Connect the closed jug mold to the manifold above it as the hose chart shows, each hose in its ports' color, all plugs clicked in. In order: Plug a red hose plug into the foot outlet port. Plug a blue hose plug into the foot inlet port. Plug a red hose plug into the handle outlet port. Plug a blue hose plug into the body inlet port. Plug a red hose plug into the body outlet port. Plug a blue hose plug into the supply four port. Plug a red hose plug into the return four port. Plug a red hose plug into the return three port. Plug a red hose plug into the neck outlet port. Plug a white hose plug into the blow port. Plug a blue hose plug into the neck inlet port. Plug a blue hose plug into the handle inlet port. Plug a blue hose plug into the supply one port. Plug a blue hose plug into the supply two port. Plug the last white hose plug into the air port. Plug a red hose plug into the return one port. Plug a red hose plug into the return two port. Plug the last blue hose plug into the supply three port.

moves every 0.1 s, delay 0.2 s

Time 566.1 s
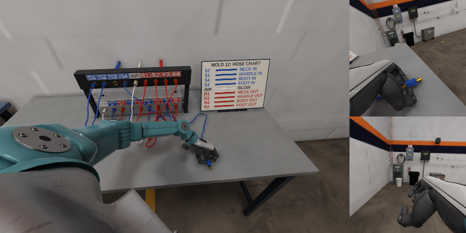C542 R646597214530571564595475483016t517525606i517569608m506543574e563585131 L540658342514588455402507483007t517469606i518437608m506456574e453589330 E542542

Li505520486m500500497
Lt503477487i505522486m500500497
Lm500500497
Lm500500497
Lm500500497
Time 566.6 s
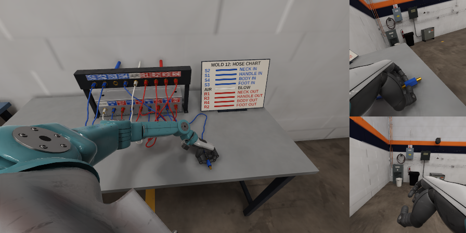C542 R646597214530571564595475483016t517525606i517569608m506543574e563585131 L540658342514588455402507483003t518466605i518440607m506456569e453589330 E542542

L500499500
L500495500m500500497
L501487500
L501479500
L500469500i505523484m500499499
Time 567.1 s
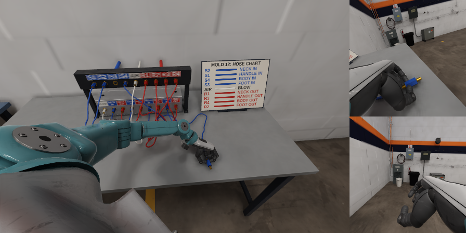C542 R646597213530571564595475483016t517525606i517569608m506543574e563585131 L540657342514588455402507483003t518466606i518440608m506456565e452588331 E542542

L500460500
L500452501
L500449500e486474513
L500447500
L500446500
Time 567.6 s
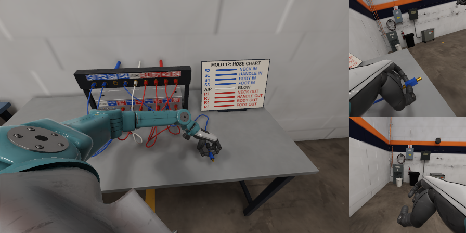C542 R646597214530571564595475483016t517525606i517569608m506543574e563585131 L540634342514588455402507483003t518466606i518440608m506455563e444578337 E542542

L501445500
L501446500
L500446500
L499447501
L497452502499498500500e495479506
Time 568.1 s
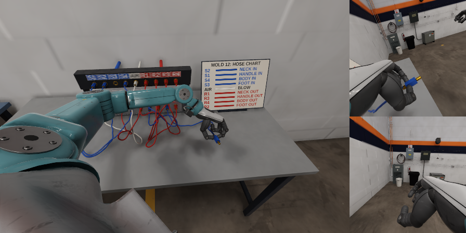C542 R646597214530571564595475483016t517525606i517569608m506543574e563585131 L540608342515588455402507483003t519466606i518440608m506455563e440566341 E542542

L495459502499495500500t502480487i505521485m500499499e492480504
L490468504498492501500t501483490i504518488m500499498
L485477506498490501500t501487492i503515491m500499498
L480488509497487501500t500489493i503514492
L476495510497484502500
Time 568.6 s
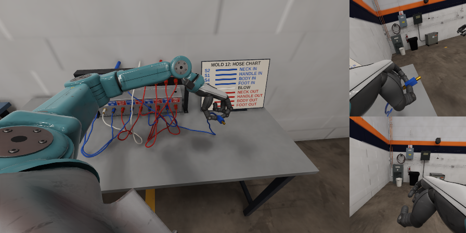C542 R646597214530571564595475483016t517525606i517569608m506543574e563585131 L536585344518587455404506472004t518466606i518440608m506454561e435557343 E542542

L474499511497482502500m500501501
L474501511497481502500t500491495i501511494
L474502510497481502500
L474502510497482502500
L473501511496482502500i502511493
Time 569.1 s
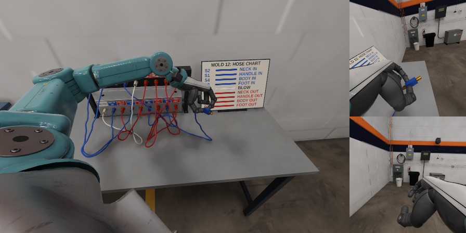C542 R646597214530571564595475483016t517525606i517569608m506543574e563585131 L524584350529586458417501445004t518466606i519440608m506455562e419551337 E542542

L473501511496481502500
L474501510497481503500
L474501510497482503500
L474501511497482502500
L474502511497481502500
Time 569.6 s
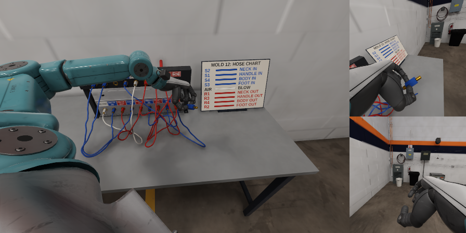C542 R646597214530571564595475483016t517525606i517569608m506543574e563585131 L511585355539585464440494420004t518466606i519440608m506455562e407543329 E542542

L474502510497481503500
L474501510497482503500
L474501510497482502500
L474501510497481502500
L474501510496481502500
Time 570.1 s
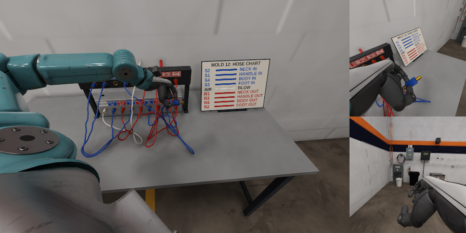C542 R646597214530571564595475483016t517525606i517569608m506543574e563585131 L497585362546585474471487405004t518466606i519440608m506455562e399536322 E542542

L475501510496481502500
L474502510497481503500e492496490
L474501510497482503500
L475500510497482502500
L475501510497481503500
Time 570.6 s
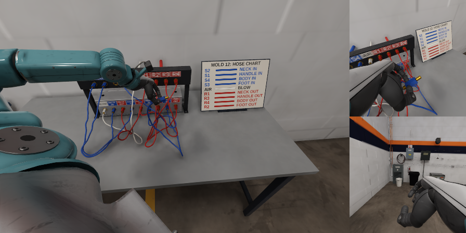C542 R646596213530571564595475483016t517525606i517569608m506543574e563585131 L482586368551585487509480403004t518466606i519440608m506455562e395532316 E542542

L475502510497481503500
L475501510497481502500
L474501510497482502500
L475501510496482503500
L476501510496481503500
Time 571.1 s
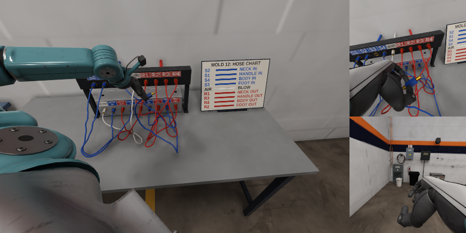C542 R646596213530571564595475483016t517525606i517569608m506543574e563585131 L468586374550587500543475413004t518466606i519440608m506455562e393530314 E542542

L476501511497481502500
L475501510497482502500
L475501510497482503500
L475501510497481503500
L476501510497481502500
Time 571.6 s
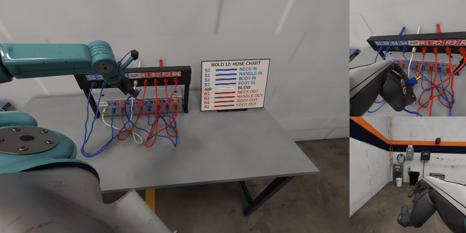C542 R646596213530571564595475483016t517525606i517569608m506543574e563585131 L455587380544589510570473434004t518466606i519440608m506455562e394529314 E542542

L476501510497481502500
L475501511496481503500
L475501511496482503500
L476501511497482502500t501491495
L476501510497481502500
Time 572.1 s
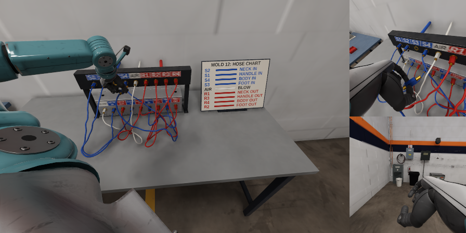C542 R646596213530571564595475483016t517525606i517569608m506543574e563585131 L441588387536592519589472465004t518466606i519440608m506455562e396531317 E542542

L476502510497481503500
L477503513497483503500t501488494i501513491m500500501
L479505516497485502500t501486493i502516490
L482510519498487502500t502483491i504517489
L486514522499490502500t502481489i505519487
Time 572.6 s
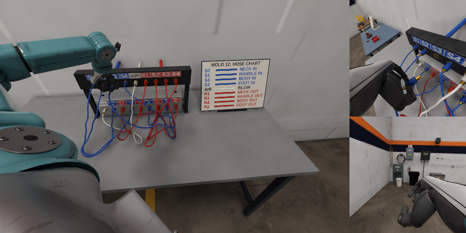C542 R646596213530571564595475483016t517525606i517569608m506543574e563585131 L430589393526594523597474494004t519467606i518440608m506455562e399535322 E542542

L491518524499494501500t502479487i505521484
L494519524t502478486i505522483
L497518520t502476485i505524483
L498514516
L499509511501499501500
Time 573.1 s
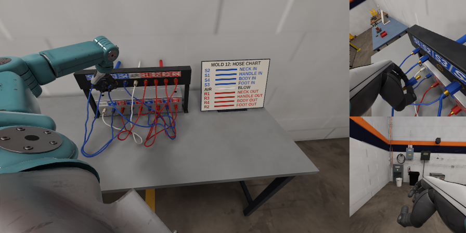C542 R646596213530571564595475483016t517525606i517569608m506543574e563585131 L424597404522595523597476507004t519466606i518440608m506455563e407544330 E542542

L499505506t502479487i505521484m500500499
L500502502t501483490i503518487m500499498
Lt501486493i503514491
Lt500488494i502512492
Lm500500501
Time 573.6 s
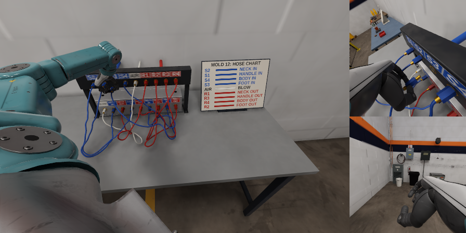C542 R646596213530571564595475483016t517525606i517569608m506543574e563585131 L424601409521595524597476508004t519467606i518441609m506454561e410546332 E542542

hold
hold
L500500503500501499500
L499499507499502499500
L500499513499504500500
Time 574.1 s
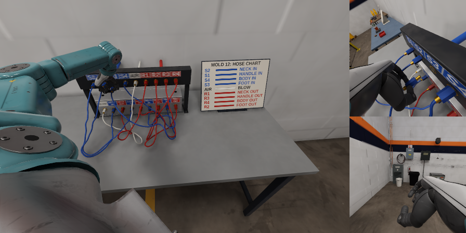C542 R646596213530571564595475483016t517525606i517569608m506543574e563585131 L424601409522595524597476507004t519467606i518441608m506454562e410547332 E542542

L500499516499504500500
L500499514500503500500
L499499511500502500500i503514491
L499500507
Li503513492
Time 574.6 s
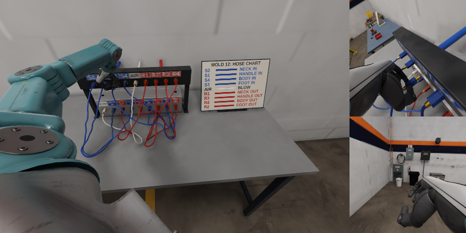C542 R646596213530571564595475483016t517525606i517569608m506543574e563585131 L423601416523595521597476502004t519467606i519441609m506454562e416550336 E542542

L500500501501501501500t500488494m500501500
hold
hold
hold
hold
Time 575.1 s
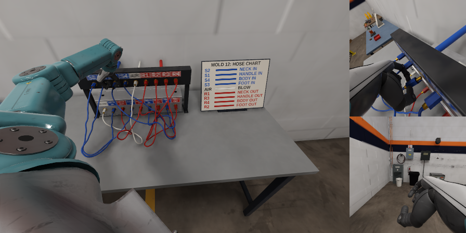C542 R646596213530571564595475483016t517525606i517569608m506543574e563585131 L423601417523595522597476501004t518467607i524441609m506455562e416550336 E542542

L499500501
hold
L499500503t502488493
L499500504
L500499503
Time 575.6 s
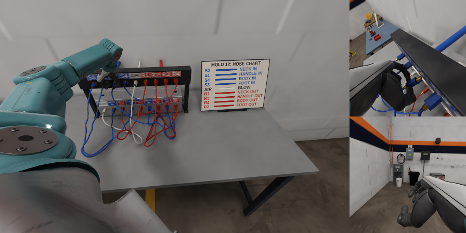C542 R646596213530571564595475483016t517525606i517569608m506543574e563585131 L423601417523595522597476501004t518467607i524442609m506455562e417550336 E542542

L501499502
L500500503t503485492i497515489
L499502503t504483490i498517487
L499501503t505480488i500519485
Lt506478486i503521484
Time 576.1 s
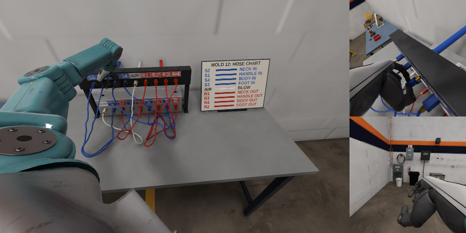C542 R646596214530571564595475483016t517525606i517569608m506543574e563585131 L423601418523595522597476501004t517467607i519441609m506455562e418551337 E542542

L499500502t506475484i506523483
Lt506474483i506523482
hold
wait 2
L499501500
L499501498
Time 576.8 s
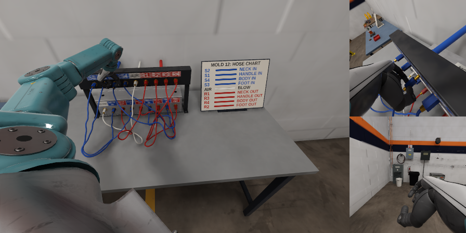C542 R646597214530571564595475483016t517525606i517569608m506543574e563585131 L423601419523595522597476501004t518467607i518441608m506455562e418551337 E542542

L499501496
L500501496
L500500496t502478486i505520486
Lt501482489i504517489m500499499
Lt501486492i503513492m500499498
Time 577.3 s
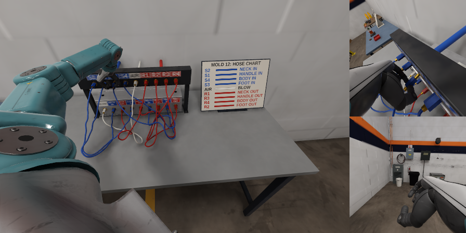C542 R646596213530571564595475483016t517525606i517569608m506543574e563585131 L423601417523595522597476501004t521467607i518441608m506455562e416550336 E542542

Lt500488493i502512493m500499499
Lm500500501
hold
L501500500
hold
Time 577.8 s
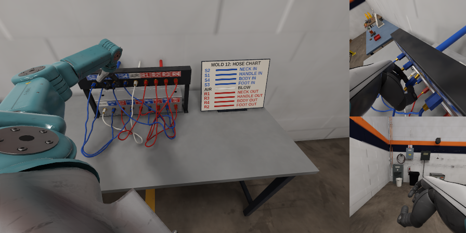C542 R646596213530571564595475483016t517525606i517569608m506543574e563585131 L423601416523595522597476501004t520467607i518441608m506454562e416550336 E542542

L502501501
L503501501
hold
L501501500
L501501500
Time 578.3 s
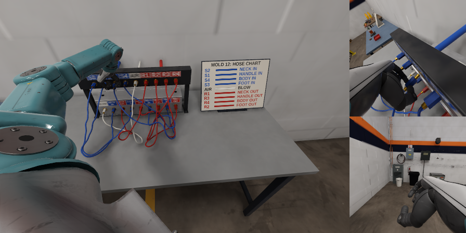C542 R646596213530571564595475483016t517525606i517569608m506543574e563585131 L424601417523595522597476501004t520467607i518441608m506454562e417550336 E542542

hold
hold
L500499501
L500499502
L501500503
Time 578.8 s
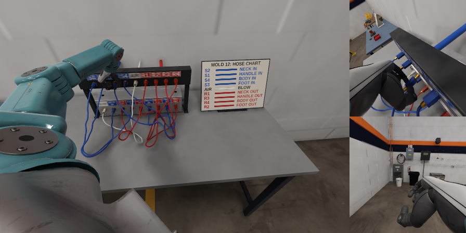C542 R646596213530571564595475483016t517525606i517569608m506543574e563585131 L424601417523595522597476501005t520467607i518441608m506454562e417550336 E542542

L501500504
L500499504
L500499503e503497502
L500500502500500500500t500485492i503514492
L499501502t500482490i504516490
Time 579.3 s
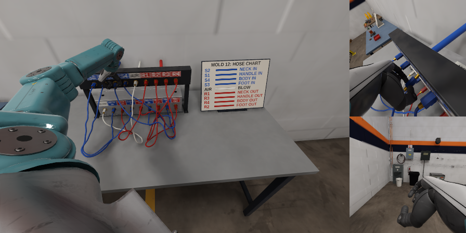C542 R646596214530571564595475483016t517525606i517569608m506543574e563585131 L425602418523595522597476501005t520467607i518441608m506454562e419551337 E542542

L500501503t500480488i504519488
Li504518488
L501499502
Lt501478486i505521486
Lt501476484i505523484
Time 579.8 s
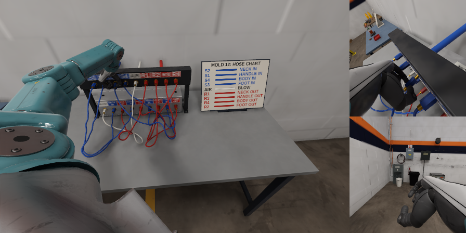C542 R646597214530571564595475483016t517525606i517569608m506543574e563585131 L424602419523595522597476501004t520467607i518441608m506454562e420551338 E542542

Lt502475483i506523483
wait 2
L499498504500500500500
L498497506
L498497508501499500500
L499497508
L501498506
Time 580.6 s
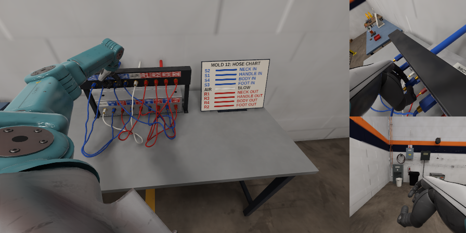C542 R646597214530571564595475483016t517525606i517569608m506543574e563585131 L423601421523595522597476503004t518467607i518441608m506454562e422551339 E542542

hold
hold
L501499505
L501499506500501503500
L501499507500500504500
L501499509501500498500
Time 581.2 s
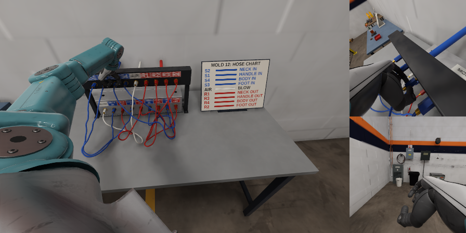C542 R646597214530571564595475483016t517525606i517569608m506543574e563585132 L423601421521595522598478503004t518467607i518441609m506454562e424551340 E542542

L501499510502500492500
L502499510501501499500
L503499509500501507500
L503499509502500502500
L502499508505500493500t505476483i506525481
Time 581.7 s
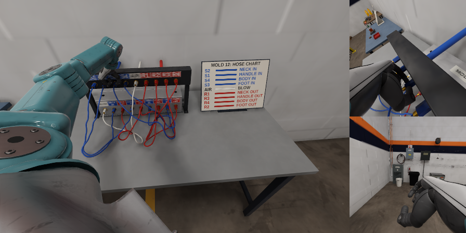C542 R646597214530571564595475483016t517525606i517569608m506543574e563585132 L423601423521595522597478504004t516466607i518440609m506454562e427551341 E542542

L501499507508499495500
L502499506510498502500
L502499505512498504500
L502499504513498502500
L502499504509499500500
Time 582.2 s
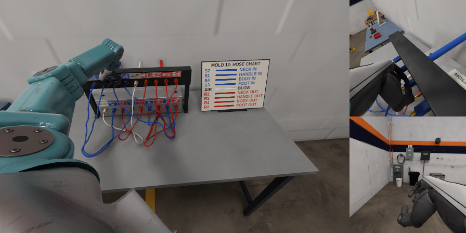C542 R646597214530571564595475483016t517525606i517569608m506543574e563585132 L423601423519592535597478504003t515466606i518440610m506454562e419551338 E542542

hold
hold
L501499502t504481489i504520486
L500500498500500500500t501493497i501508496
Lt500501500i500499500
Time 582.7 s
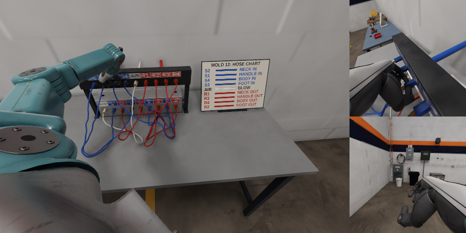C542 R646597214530571564595475483016t517525606i517569608m506543574e563585131 L423601423519589542597478504003t515466607i518440610m506454562e415550335 E542542

Lt500501500
L501500499t500502500i500498500
L500500497t500503500i500498499
L501498492t499506500i499494499m500501502
L501495486t500508501i499490498m500502506
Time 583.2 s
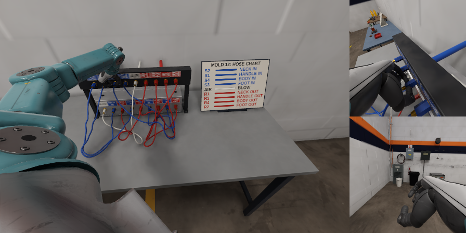C542 R646597214530571564595475483016t517525606i517569608m506543574e563585131 L423601422519589541597478504007t516468607i518438610m506454562e414550335 E542542

L502489477t501506501i499493499m500502507
L502483469500500500500t502503500i500498499m500501507
L503479464m500500506
L503478464
L502483472m500500503
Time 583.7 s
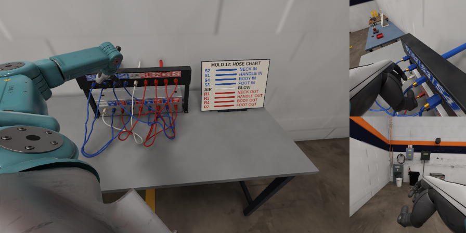C542 R646597214530571564595475483016t517525606i517569608m506543574e563585131 L424595411518589542598478504017t517475607i517430608m506457570e404541327 E542542

L502489483
L501495492
hold
hold
hold
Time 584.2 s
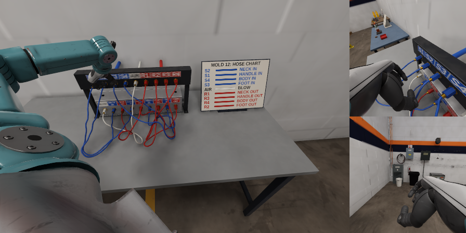C542 R646597214530571564595475483016t517525606i517569608m506543574e563585131 L425589400518589542597478504017t517476607i517430608m506457574e399535322 E542542

L502500501500501500500
L509501502500504500500
L523504504500510500500
L538508506501516500500
L552512505501522500500
L563516502501527499500
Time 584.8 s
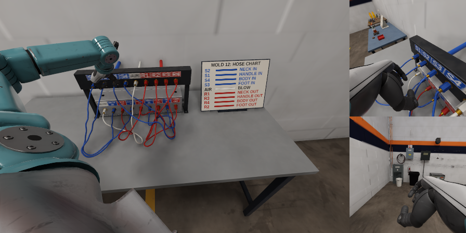C542 R646597214530571564595475483016t517525606i517569608m506543574e563585131 L432590402522589540597478494017t517476607i517430608m506457574e402538325 E542542

Re500500500 L570519497501530497500e514522512
L572520491501531496500e512527509
L572522484502532495500e511532506
L565518480503530493500e508533501
L553514478504526492500e505532496
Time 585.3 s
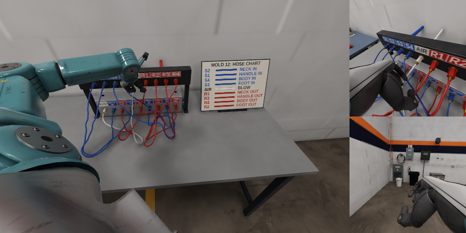C542 R646597214530571564595475483016t517525606i517569608m506543574e563585131 L467599399543587524581475447017t517476607i517430608m506457574e409551331 E542542

L542511479505522492500e503530493
L531508482505517493500e501527491
L521505485504513495500e500522491
L513503489503509496500e499517491
L508501494503505497500e499511494
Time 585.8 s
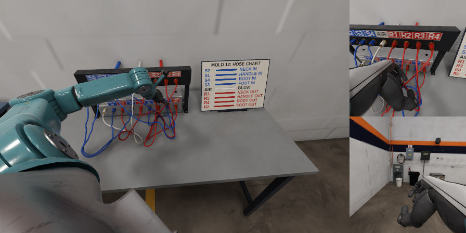C542 R646597214530571564595475483016t517525606i517569608m506543574e563585131 L491605387560580509549473417017t517476607i517430608m506457574e410566327 E542542

L503501497e499505497
hold
hold
L500500500500501500500
L501500499500502499500
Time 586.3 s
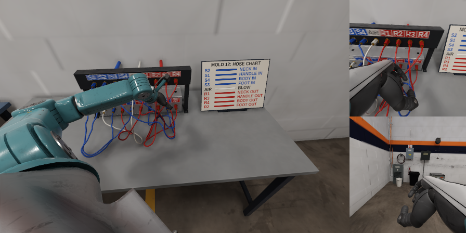C542 R646596213530571564595475483016t517525606i517569608m506543574e563585131 L494605385563577508543474414017t517476607i517430608m506457574e410569325 E542542

L504500497502503498500e500507496
L506500493504505497500e499514491
L506500490506507496500e497518486
L503499488508508496500e494520480
L498497488510508496500e491522474
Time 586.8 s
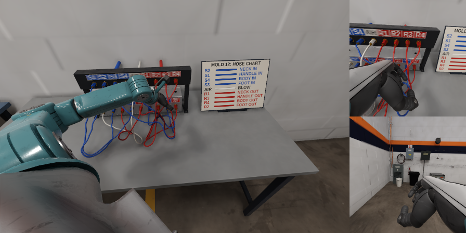C542 R646597213530571564595475483016t517525606i517569608m506543574e563585131 L496605383566575507536476410017t517476607i517430608m506457574e409574322 E542542

L490495489513507497500e488521468
L481494491515505498500e486519463
L473491492516503501500e484515460
L467490493516501503500e484511459
L465490494515499505500e485506461
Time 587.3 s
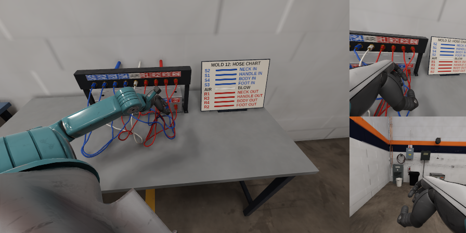C542 R646597214530571564595475483016t517525606i517569608m506543574e563585131 L491603377571569515524496403017t517476607i517430608m506457574e402584304 E542542

L466490495514498506500e487502465
L470490496511499507500e490499471
L478493497508499506500e493498479
L488497498505499503500
L496499499
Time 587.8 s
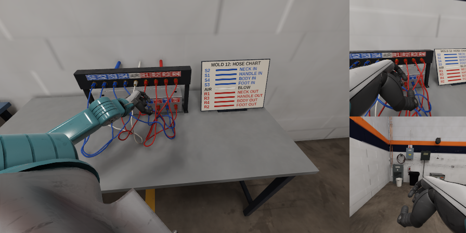C542 R646597214530571564595475483016t517525606i517569608m506543574e563585131 L473597376563570533524522405017t517476607i517430608m506457574e395585288 E542542

hold
L500500500
hold
B499499500
B493492500
B483481500
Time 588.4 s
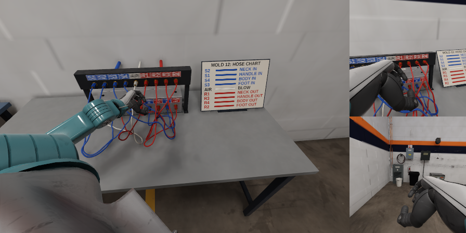C542 R646597214530571564595475483016t517525606i517569608m506543574e563585131 L471597375562570535524525406017t517476607i517430608m506457574e395585286 E542542

B473471500
B467465501
B466464501
B470469500
B479478500
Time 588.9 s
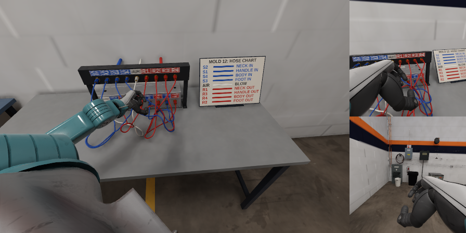C542 R646597214530571564595475483016t517525606i517569608m506543574e563585132 L471597375562570535524525406017t517476607i517430608m506457574e395585286 E542542

B490490500
hold
hold
hold
hold
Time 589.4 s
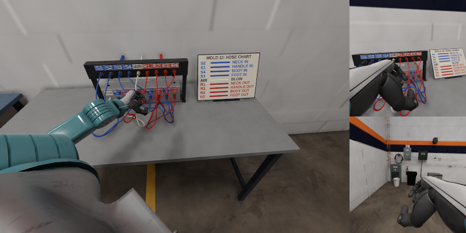C542 R646597213530571564595475483016t517525606i517569608m506543574e563585131 L471597375562570535524525406017t517476607i517430608m506457574e395585286 E542542

hold
hold
hold
hold
hold
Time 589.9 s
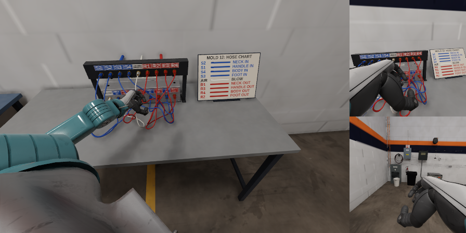C542 R646597214530571564595475483016t517525606i517569608m506543574e563585131 L471597375562570535524525406017t517476607i517430608m506457574e395585286 E542542

hold
hold
hold
hold
hold
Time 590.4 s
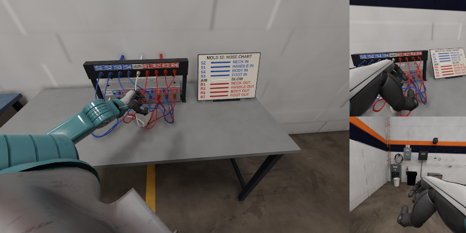C542 R646597214530571564595475483016t517525606i517569608m506543574e563585131 L471597375562570535524525406017t517476607i517430608m506457574e395585286 E542542

hold
hold
hold
hold
hold
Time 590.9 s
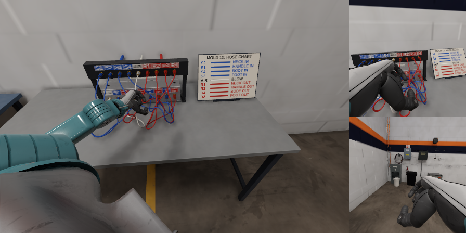C542 R646597214530571564595475483016t517525606i517569608m506543574e563585131 L471597375562570535524525406017t517476607i517430608m506457574e395585286 E542542

done
